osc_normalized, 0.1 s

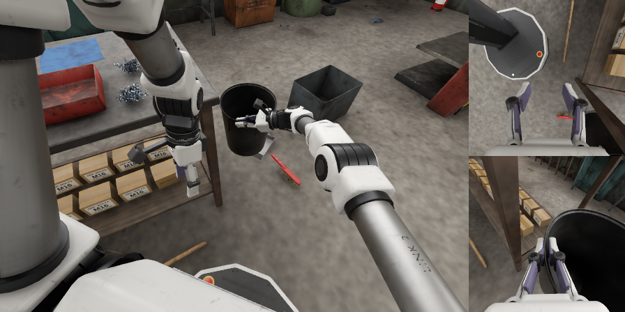R 691 204 637, 5 90 -43, 96 8 27, 6. L 321 218 771, -26 0 -97, 60 78 -16, 59. Camera 125 26 1208, 56 20 -80, 34 -94 0

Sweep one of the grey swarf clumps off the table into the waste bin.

[-0.028, -0.010, 0.061, 0.006, 0.000, 0.066, 1.00, 0.063, 0.011, 0.119, 0.010, 0.003, 0.052, 0.23]
